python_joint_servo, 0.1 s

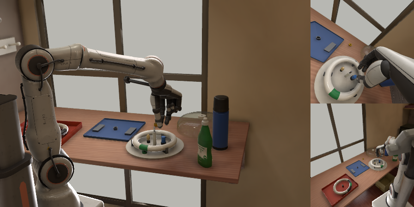R joints 34 -8 114 14 54 -65, 518 -191 885, -1 1 -100, 100 3 -1, 21, tips 21 45 176, 34 87 178, 9 88 178, -14 57 94, -30 56 85. Torso joints 278. Base. Camera -749 -806 1433, 85 43 -31, 44 -90 -3
arm.servo_j([0.587, -0.144, 1.996, 0.251, 0.949, -1.131])
arm.gripper.move(0.021)
arm.move_thumb(0.021, 0.045, 0.176)
arm.move_index(0.034, 0.087, 0.178)
arm.move_middle(0.009, 0.088, 0.178)
arm.move_ring(-0.014, 0.057, 0.094)
arm.move_little(-0.030, 0.056, 0.085)
torso.move(0.278)
base.move(0.000, 0.000, 0.000)

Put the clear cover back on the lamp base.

arm.servo_j([0.612, -0.111, 1.932, 0.259, 1.072, -1.293])
arm.move_ring(-0.014, 0.057, 0.093)
